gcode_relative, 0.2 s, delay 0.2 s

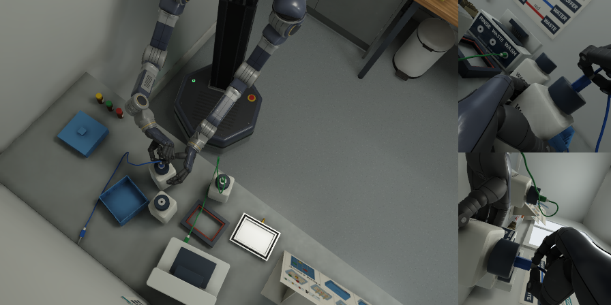R 706 -74 199, 92 16 -37, -13 99 9, 0, tips 15 36 106, 19 53 108, 6 45 63, -10 43 56, -22 42 51. L 686 -67 91, 59 -80 -10, -81 -59 -7, 90, tips 15 8 124, 20 -97 126, 4 -96 126, -12 -95 122, -28 -91 108. Base. Camera 1125 158 1652, -35 0 -94, -27 96 10

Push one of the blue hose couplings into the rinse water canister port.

T1 G91 G1 X-3.2 Y0.7 Z-8.8 A3.8 B0.7 C-0.1 S0.4
T2 G91 G1 X0.0 Y0.0 Z0.0 A0.0 B0.0 C0.0 S74.8
